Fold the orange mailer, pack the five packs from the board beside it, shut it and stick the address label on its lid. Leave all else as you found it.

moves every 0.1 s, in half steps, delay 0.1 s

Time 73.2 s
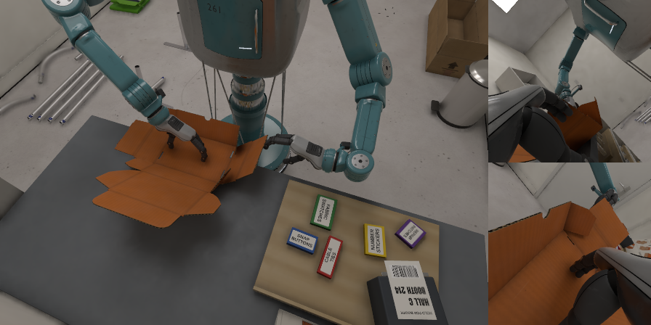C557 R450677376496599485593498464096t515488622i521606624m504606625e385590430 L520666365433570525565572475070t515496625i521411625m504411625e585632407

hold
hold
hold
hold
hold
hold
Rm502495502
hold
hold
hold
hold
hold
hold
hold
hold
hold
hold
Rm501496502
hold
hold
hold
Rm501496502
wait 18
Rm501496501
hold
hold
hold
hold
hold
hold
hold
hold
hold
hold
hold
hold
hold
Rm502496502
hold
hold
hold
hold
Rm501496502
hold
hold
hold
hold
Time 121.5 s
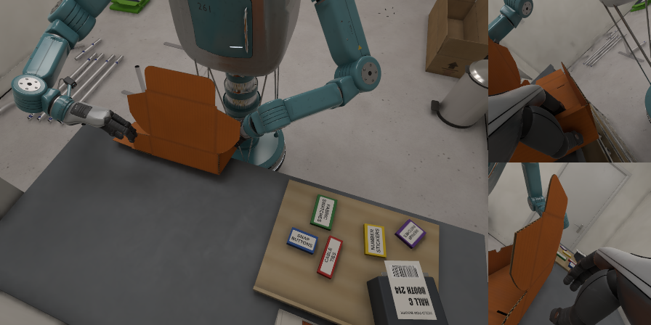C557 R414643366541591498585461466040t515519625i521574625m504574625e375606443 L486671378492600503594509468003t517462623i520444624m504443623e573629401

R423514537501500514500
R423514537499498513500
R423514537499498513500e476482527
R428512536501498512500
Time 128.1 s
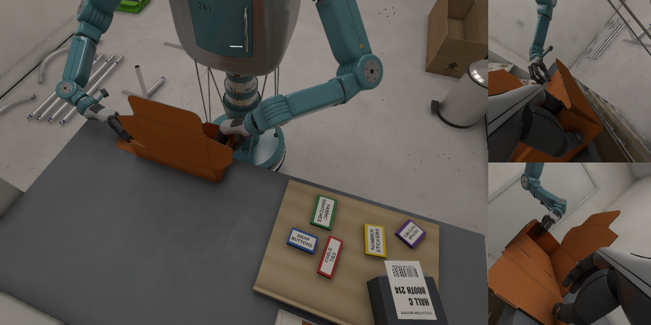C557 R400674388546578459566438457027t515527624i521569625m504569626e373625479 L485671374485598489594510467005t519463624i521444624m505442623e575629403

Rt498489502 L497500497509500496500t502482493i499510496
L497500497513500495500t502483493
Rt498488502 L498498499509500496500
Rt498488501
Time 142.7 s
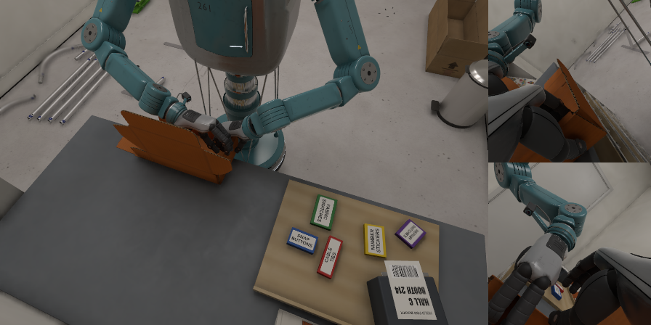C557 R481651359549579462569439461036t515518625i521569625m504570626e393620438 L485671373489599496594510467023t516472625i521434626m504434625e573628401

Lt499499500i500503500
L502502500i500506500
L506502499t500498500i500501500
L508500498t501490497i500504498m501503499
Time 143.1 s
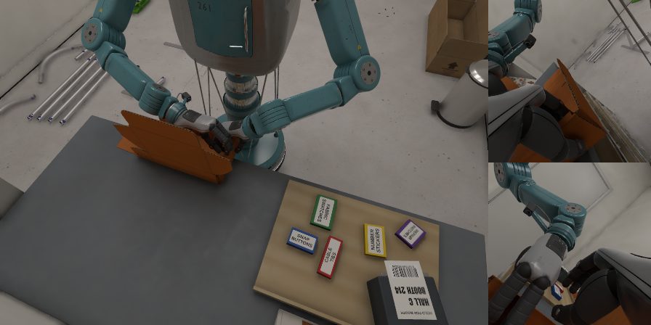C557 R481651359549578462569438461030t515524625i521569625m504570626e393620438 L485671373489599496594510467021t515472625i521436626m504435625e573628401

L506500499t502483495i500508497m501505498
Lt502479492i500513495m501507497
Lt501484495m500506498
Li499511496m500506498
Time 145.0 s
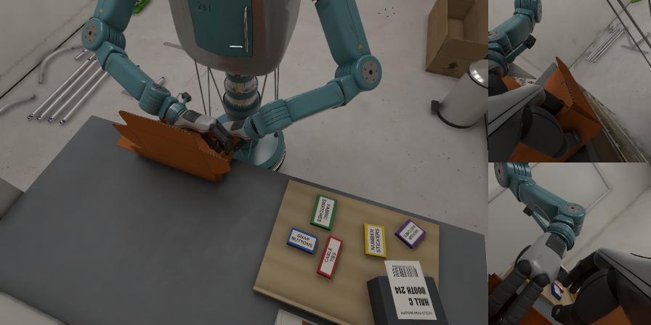C557 R481651359549578462569438461030t515524624i521569625m504570626e393620438 L486671373489599496594510467003t515460622i522443624m504441624e574628401

Li498523488
hold
hold
R466494523502504500500t500495500i500506500m500505500
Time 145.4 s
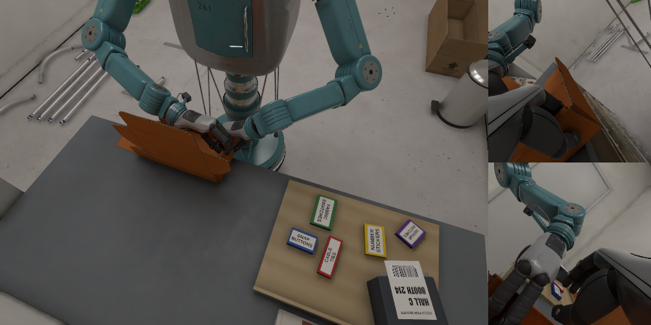C557 R481651359549578462569438461030t515524624i521569625m504570626e393620438 L486671373489599496594510467003t514460622i520443624m503441624e574628401

R430488544502510500500t500489500i500512500m500511500
R412488554500510500500t500484500i500516500m500515500
R415490556500506500500t500482500i500517500m500517500e426478567
R417492557t500482500i500517500m500518500 L500500500
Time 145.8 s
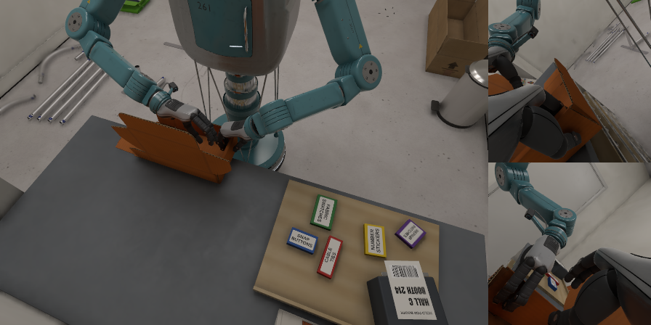C557 R467649367547579459566438457056t515512625i521583626m504582626e381617446 L486671373489599496594510467003t514460622i520443624m503441624e574628401

R417492557t500482499i500514500m500518499
R417492557t500485498i500514498m500515499
R417494555i500509498
R416496551503502497500
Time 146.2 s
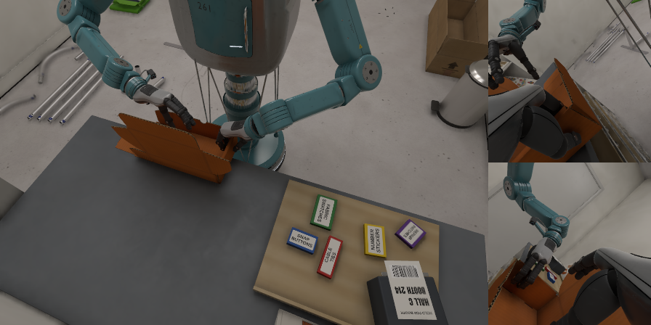C557 R449647379546579459566439456096t515491624i521602625m504604625e369615463 L486671373489599496594510467003t514460622i520443624m503441624e574628401

R413498548509502494500
R410500544510502491500i500501500e480484571 Lt506469483i500524488m502514493
R408500543510504491500
R408500543512504491500
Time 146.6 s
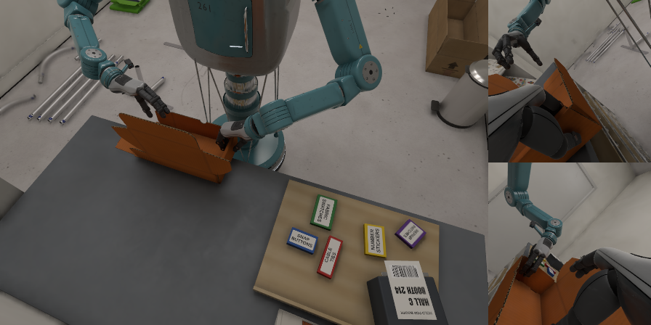C557 R430647390549579463562439451096t515488623i521606624m504606625e364613481 L486671373489599496594510467003t515460622i520443624m504442624e574628401

R409500543514504490500
R415504539516504490500
R426512534519506487500
R450522522525508484500e495486512
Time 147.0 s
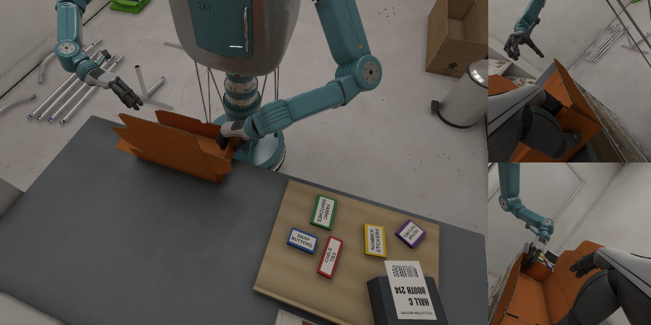C557 R411647399553579470556440443096t515488623i521606624m504606625e361608492 L486671373489599496594510467003t515460622i520443624m504442624e574628401

R472530513528510481500
R483534506528510481500
R486538503528510481500
R488536501528510481500e512524489
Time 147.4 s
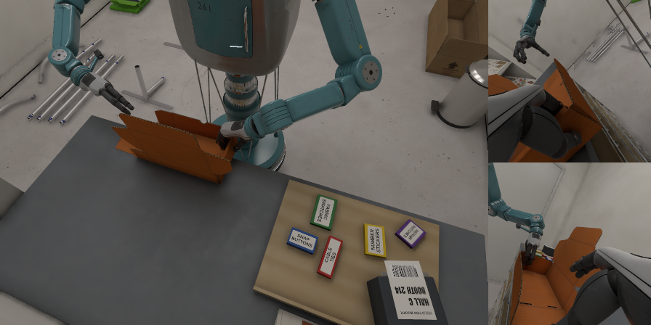C557 R405654402562576481544447428096t515488623i521606624m504606625e361607494 L486671373489599496594510467003t515460622i520443624m504442624e574628401

R486536495529510483500e512526483
R479538472527508483500
R470538445523508484500
R465538424519506487500
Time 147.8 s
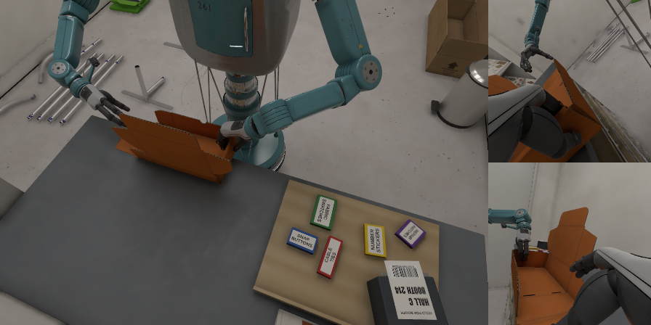C557 R402662398571570492532457415096t515488623i521606624m504606625e364613489 L486671373489599496594509467003t515460622i520443624m504442624e574628401

R464532420516506490500
R479518447509504496500
hold
R498502499 Lt504469484i500524488
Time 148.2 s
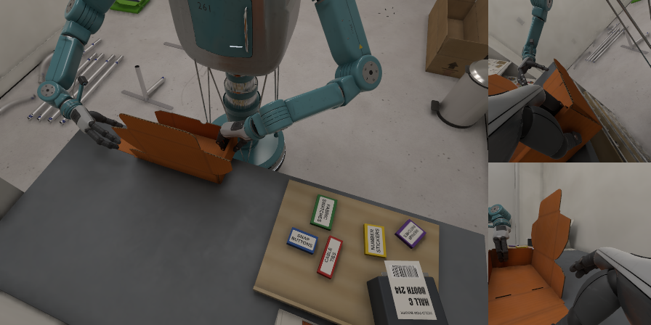C557 R396667386575565496527464411096t515488623i521606624m504606625e370619471 L486671373489599496594509467003t515460622i520443624m504442624e574628401

hold
hold
hold
hold
hold
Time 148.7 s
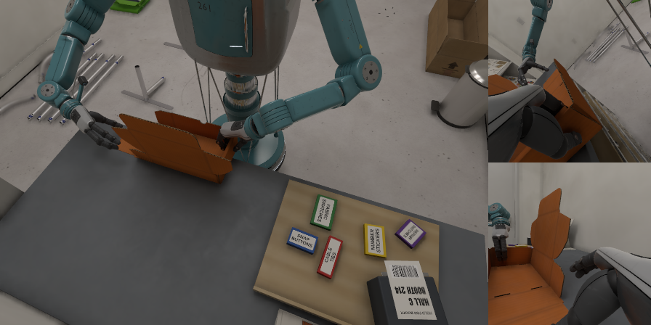C557 R396667386575566496527464411096t515488623i521606624m504606625e370619471 L486671373489599496594510467003t515461623i521443624m504442624e574628401

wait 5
R522504489
R546508477500498500500
R557508472e511508477
R555508470500498500500
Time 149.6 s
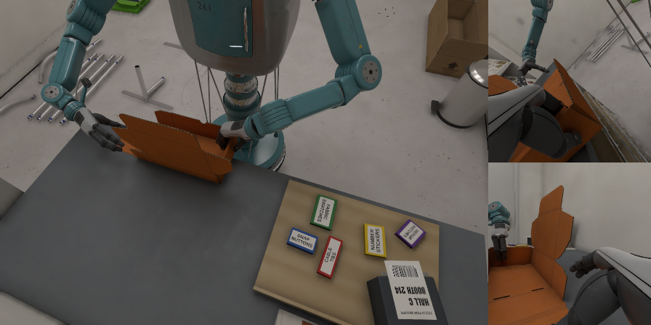C557 R401668383575566496527464411096t515488623i521606624m504606625e371620469 L486671373489599496594509467003t515461623i521443624m504442624e574628401

R553508473500498500500
R553510473500498500500
R553512473500498500500
R549516474500498500500
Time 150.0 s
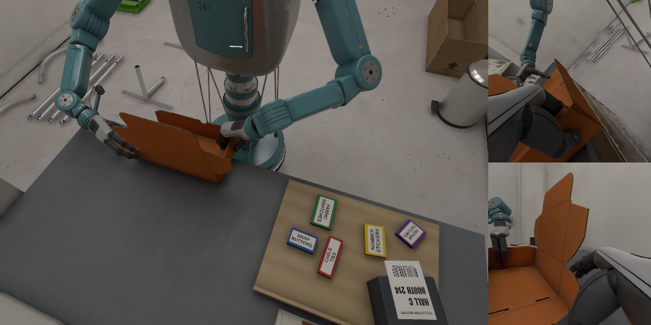C557 R412670377575566498529464411096t515488623i521606624m504606625e375622464 L486671373489599496594509467003t515461623i521443624m504442624e574628401

R529524485
R511528495500498500500
R504522501500488500500
R513518503500478500500 L500504500
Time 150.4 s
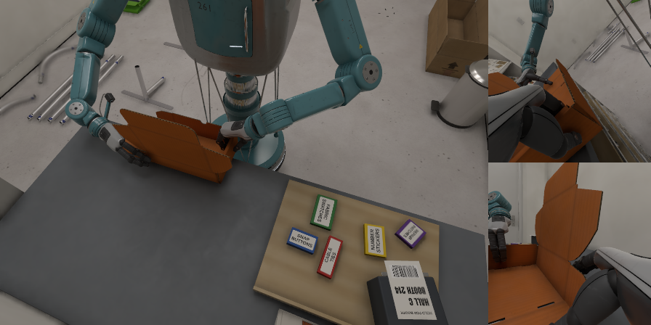C557 R419673374575566499530464411096t519488623i521606624m504606625e379625459 L486671373489599496594509467003t515461623i521443624m504442624e574628401

R517516504498474500500t494499499 L500506500
R518514506496474501500t491499499 L498504500
R512512507496484499500t490499499
Rt488499499
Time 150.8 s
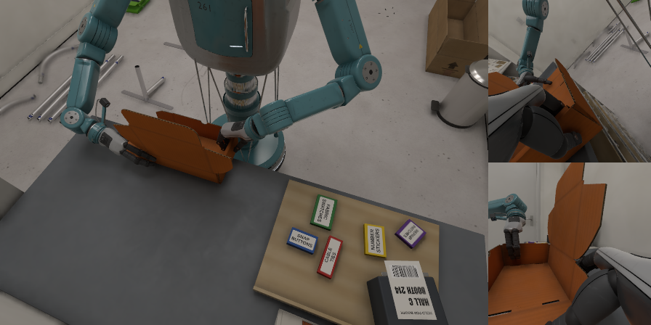C557 R421674374574566512545465418096t522488623i520607624m504606625e384623449 L486672373489599496594509467003t515461623i521443624m504442624e574628401

Rt486499499
Rt485499498i503497501
Rt485500498
R506512507496496501500t486500498i504497501
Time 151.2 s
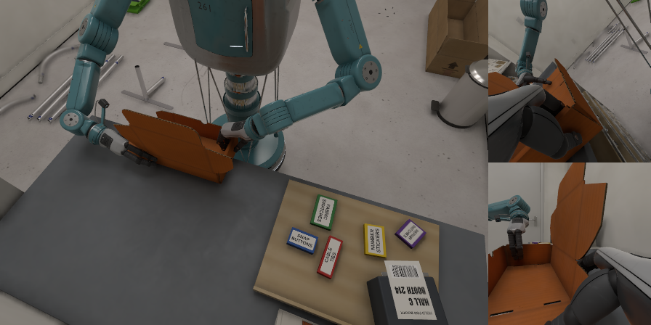C557 R421674374574566514546466418096t522488623i519607623m504606625e385623448 L486672374489599496594509467003t515461623i521444624m504442624e574628401

Rt482501498
Rt483501498i505496502
Rt482501498
Rt482502498i505495502
R499508506494508499500t484502498
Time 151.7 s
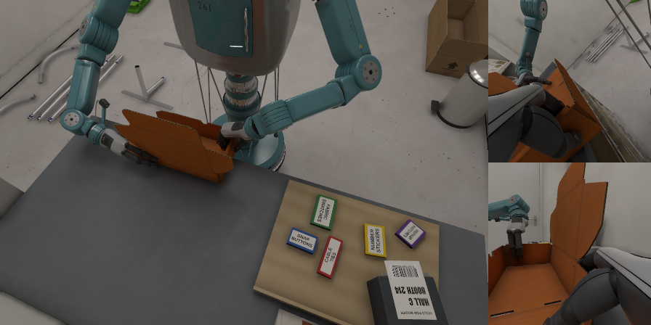C557 R421674374574566514545466418096t521489623i520608623m504606625e385623448 L486672374489599496594509467003t515461623i521444624m504442624e574628401

R494504508494520501500t485502498i505494501e471512557
R479490513494524501500t488502499i504495501e459504568
R461478518494522499500t491502499i502495501e458496566
R438472523493514498500t498500499i500494502e465488552 Lm500514492
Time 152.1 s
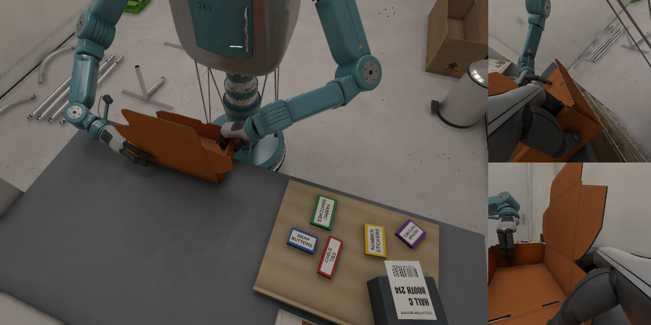C557 R420673375574567505535467413096t514490622i524604624m504606625e379623457 L486672373488599496594510467003t515461623i521443624m504442624e574628401

R421478531t503499501i498501500 L502500500
R412482536t504498501i497504499
R412486536t503498501i498505499 L500502500502500500500
R440490523500500500500 L500500500t505469484m503512493
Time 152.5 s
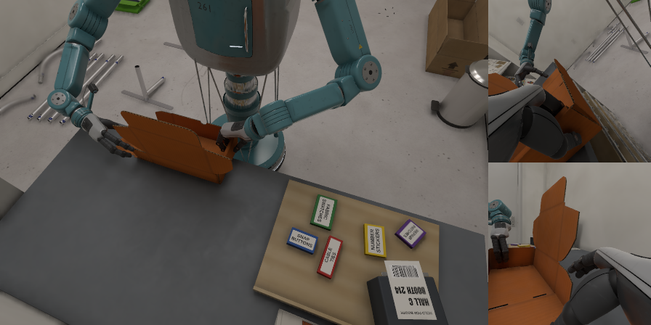C557 R401668381575566498529464411096t513489622i522604624m504606625e372620466 L486672373489599496594510467003t515461623i521443624m502443624e573628401

R476496510i499501500
Rt501500500
R502500500
hold
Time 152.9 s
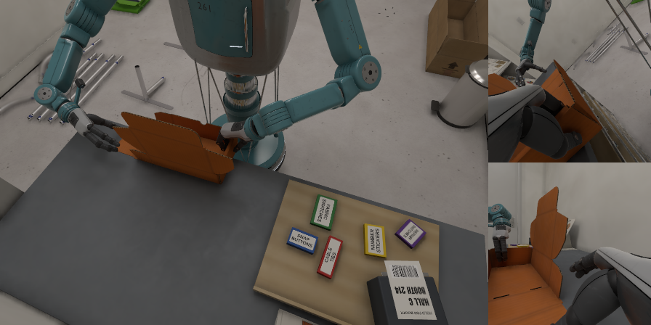C557 R396667383575566498529464411096t515488623i521606624m504606625e371619467 L486672373489599497594509467003t515461623i521443624m504442624e573628401

Lm501513492
hold
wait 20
R522504490500498500500
R546508478500496500500
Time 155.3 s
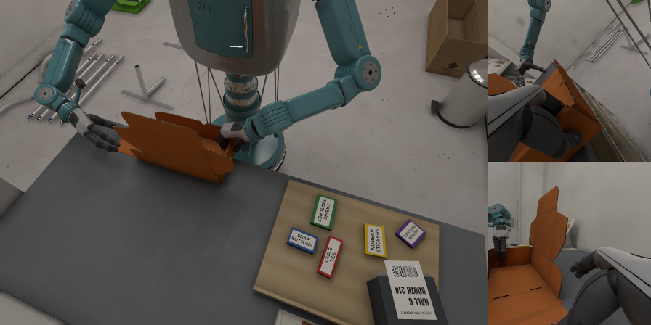C557 R396667383575566498529464411096t515488623i521606624m504606625e371619466 L486672373489599497594509467003t516461623i521443624m505443623e573628401

R557510474500496500500e515508478
R555510474500496500500e515506476
R556508476500496500500
R556508476500496500500
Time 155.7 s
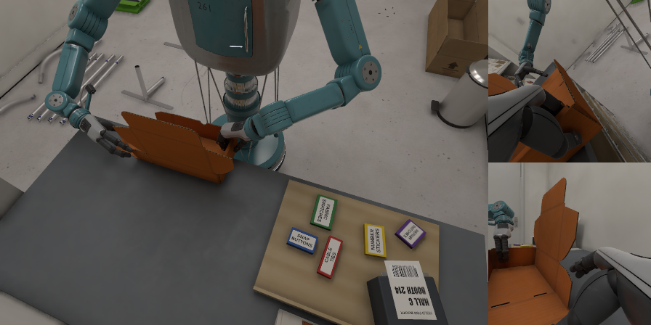C557 R407669379575566500532464412096t515488623i521606624m504606625e374621462 L486672373489599497594509467003t516461623i521443624m505443623e573628401

R554512475500496500500
R550516478500496500500
R532524486
R511528495500496500500
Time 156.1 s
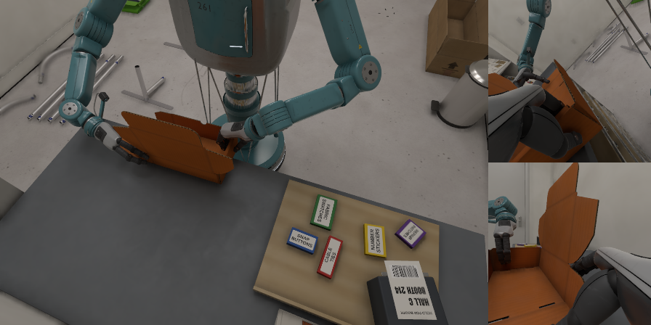C557 R419671374575566503535464413096t515488623i521606624m504606625e379623457 L486672373489599497594509467003t516461623i521443624m505443623e573628401

R506522501500486500500
R514518505498476500500
R512514505498482500500t493499500
Rt491499499
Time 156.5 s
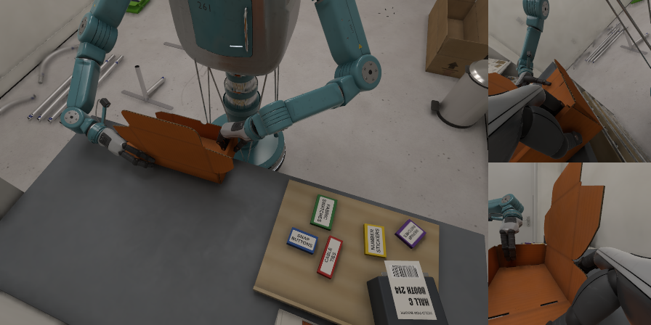C557 R420674373575566510543465417096t522489623i521606624m504606625e384623449 L486672373489599497594509467003t516461623i521443624m505443623e573628401

Rt489499499
Rt488498498
Rt487498498i502499500
Rt486498498 Lt503476490i499519491m499511495
